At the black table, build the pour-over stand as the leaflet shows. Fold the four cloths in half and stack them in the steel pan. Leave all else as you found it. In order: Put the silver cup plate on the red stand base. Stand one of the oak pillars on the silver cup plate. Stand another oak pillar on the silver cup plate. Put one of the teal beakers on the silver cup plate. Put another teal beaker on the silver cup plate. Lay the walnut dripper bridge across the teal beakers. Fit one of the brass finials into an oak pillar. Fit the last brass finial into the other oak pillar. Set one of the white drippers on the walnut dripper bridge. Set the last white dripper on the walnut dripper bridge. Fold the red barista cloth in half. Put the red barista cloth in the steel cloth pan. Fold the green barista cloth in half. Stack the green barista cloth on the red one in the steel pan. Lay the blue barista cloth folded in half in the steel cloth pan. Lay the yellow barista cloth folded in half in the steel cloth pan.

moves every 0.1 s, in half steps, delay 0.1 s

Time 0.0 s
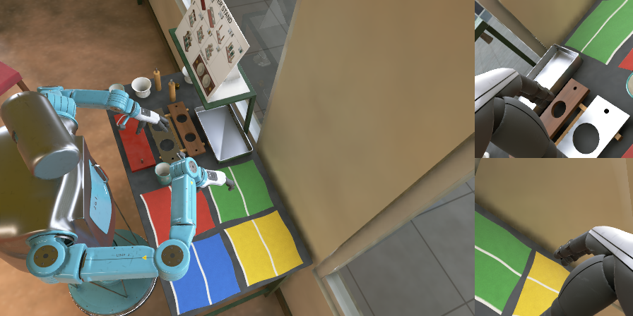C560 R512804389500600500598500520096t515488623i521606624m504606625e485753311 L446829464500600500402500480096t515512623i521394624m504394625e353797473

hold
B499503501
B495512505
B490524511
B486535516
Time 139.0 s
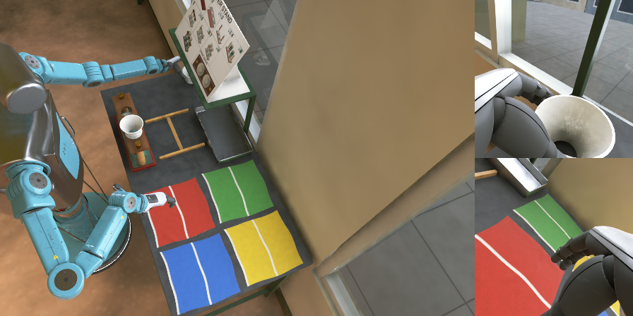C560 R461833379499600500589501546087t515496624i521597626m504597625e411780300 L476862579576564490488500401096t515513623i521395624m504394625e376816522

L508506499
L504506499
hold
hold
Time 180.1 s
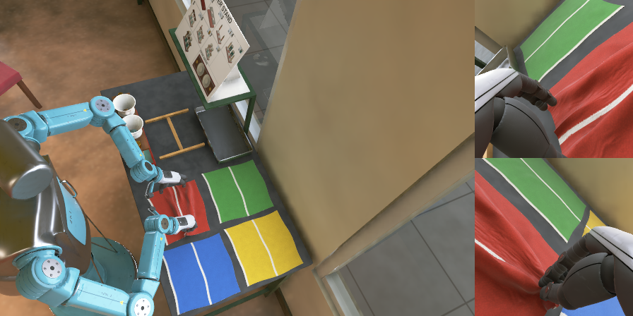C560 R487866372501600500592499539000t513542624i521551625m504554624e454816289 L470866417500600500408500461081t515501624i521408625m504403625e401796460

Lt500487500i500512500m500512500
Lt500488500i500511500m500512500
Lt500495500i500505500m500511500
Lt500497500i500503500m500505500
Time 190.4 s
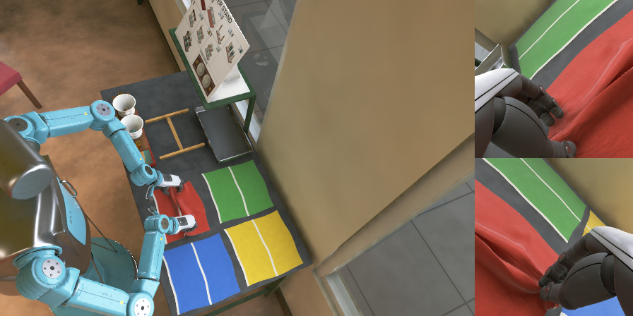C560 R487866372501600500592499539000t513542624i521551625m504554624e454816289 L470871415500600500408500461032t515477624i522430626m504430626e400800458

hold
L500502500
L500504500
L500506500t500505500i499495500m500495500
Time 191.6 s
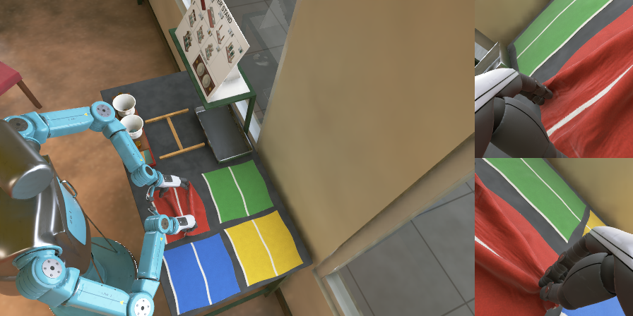C560 R487866372501600500592499539000t513542624i521551625m504554624e454816289 L470873415500600500408500461096t516515622i521392623m504383621e400801457

L502502499t499497501m500510503
L500506500t499491504m500507502
Lm501507502
Lm501508502
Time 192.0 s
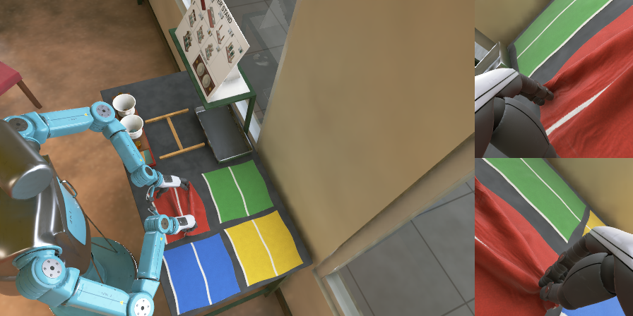C560 R487866372501600500592499539000t513542624i521551625m504554624e455816289 L470873415501600500408501461096t515517621i521394624m503389624e400801457

Lm501509502
Lt500497501m501510502
hold
Lt501497501m501511502
hold
Lt501497501m500511502
Lm500511502
hold
Lt500497501m500511502
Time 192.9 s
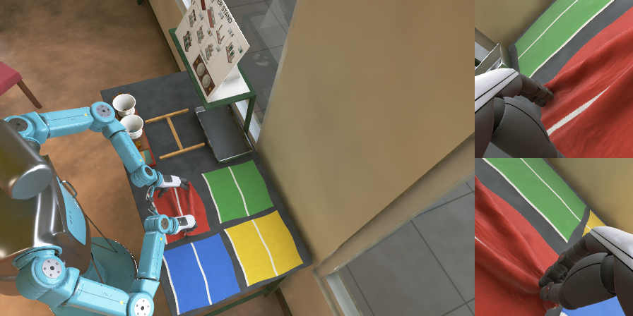C560 R487866372501600500592499539000t513542624i521551625m504554624e454816289 L471873415502600500408502461096t515512623i521394624m504393625e400801457

hold
Lm500511502
hold
L496504499
L497500499497500505500
L498492501
L501484502497500505500t500501499
L501476504499500504500m500503500
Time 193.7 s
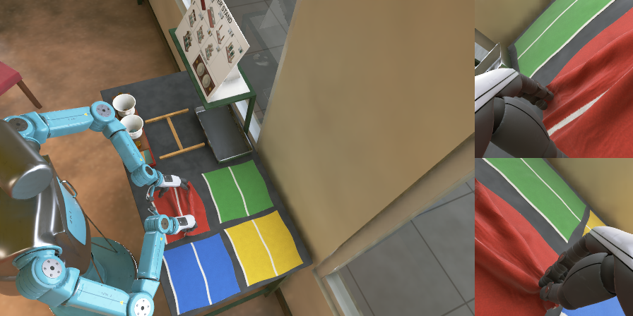C560 R487866372501600500592499539000t513542624i521551625m504554624e454816289 L470872415500600500408500461096t515510624i521394624m504400626e400800458

L503472503499500504500t500502499m500494499
L503476501m500491499
L503484501499500503500m500492499
L503492501
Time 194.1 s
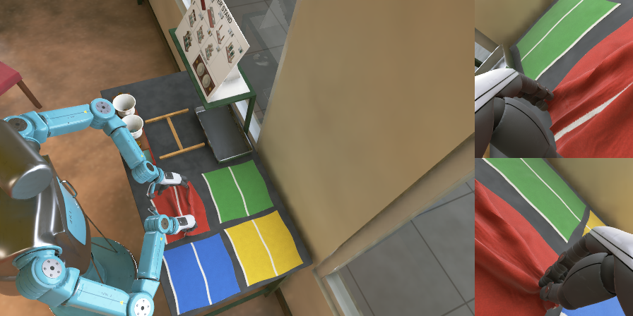C560 R487866372501600500592499539000t513542624i521551625m504554624e454816289 L471867416498600499408498461096t516512623i521394624m504398626e401798459

hold
hold
hold
Lt500490502i500509502m500504500
Lt500484502i500514502m500510500
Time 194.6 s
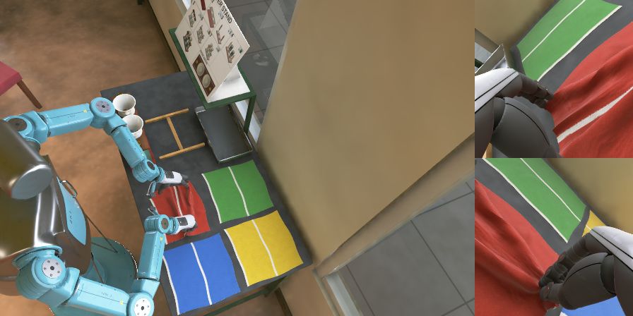C560 R487866372501600500592499539000t513542624i521551625m504554624e454816289 L471866416497600499408497461096t515512623i521394624m504394626e401797459

Lt500483501i500515501m500511500
Lt500488500i500510500m500511500
Lt499489500i500509500m500512500
Lt499487500i500510500m500512500
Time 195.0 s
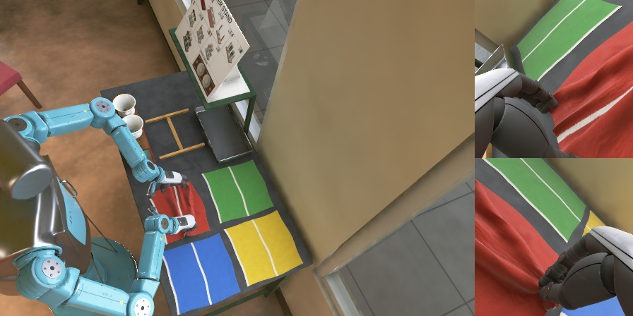C560 R487866372501600500592499539000t513542624i521551625m504554624e454816289 L471866416497600499408497461066t515492624i521413626m504409626e401797459

Lt500486500i500510500m500512500
Li500510500m500512500
Lt500491500i500512500m500512500
Lt500498500i500506500m500512500
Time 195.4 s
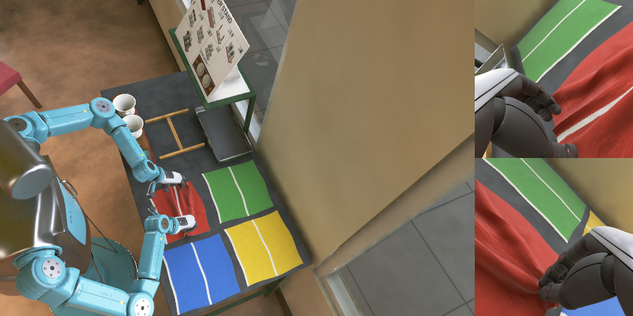C560 R487866372501600500592499539000t513542624i521551625m504554624e454816289 L471866416497600499408497461040t515479625i521424626m504423626e401797459

Lt500497500i500507500m500506500
Lt500500499i500503499m500501499
Lt501491498i500509498m500502499
Lt500498500i500501500m500502500
